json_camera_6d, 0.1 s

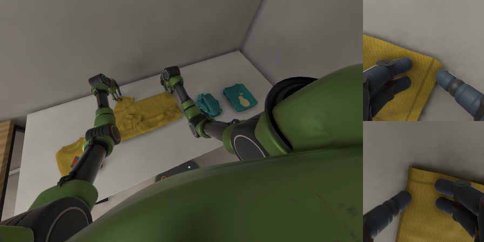R -101 -227 921, 0 43 90, 66 68 -32, 26, tips 0 -22 145, 12 21 146, -12 21 147. L -461 -181 900, 0 43 90, -11 -90 43, 26, tips 0 22 145, 12 -21 146, -12 -21 147. Base. Camera 764, 0 -43 -90
{"right": {"position": [-0.101, -0.227, 0.921], "rotation": [0.749, -0.598, 0.286, 0.662, 0.677, -0.321], "gripper": 0.026, "thumb": [0.000, -0.022, 0.145], "index": [0.012, 0.021, 0.146], "middle": [-0.012, 0.021, 0.147]}, "left": {"position": [-0.461, -0.181, 0.900], "rotation": [-0.994, 0.100, -0.051, -0.113, -0.897, 0.427], "gripper": 0.026, "thumb": [0.000, 0.022, 0.145], "index": [0.012, -0.021, 0.146], "middle": [-0.012, -0.021, 0.147]}, "base": [0.000, 0.000, 0.000]}

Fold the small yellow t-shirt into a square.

{"right": {"position": [-0.101, -0.225, 0.926], "rotation": [0.749, -0.598, 0.285, 0.662, 0.677, -0.320], "gripper": 0.026, "thumb": [0.000, -0.022, 0.145], "index": [0.012, 0.021, 0.146], "middle": [-0.012, 0.021, 0.146]}, "left": {"position": [-0.461, -0.180, 0.903], "rotation": [-0.994, 0.100, -0.052, -0.113, -0.898, 0.425], "gripper": 0.026, "thumb": [0.000, 0.022, 0.145], "index": [0.012, -0.021, 0.146], "middle": [-0.012, -0.021, 0.147]}, "base": [0.000, 0.000, 0.000]}
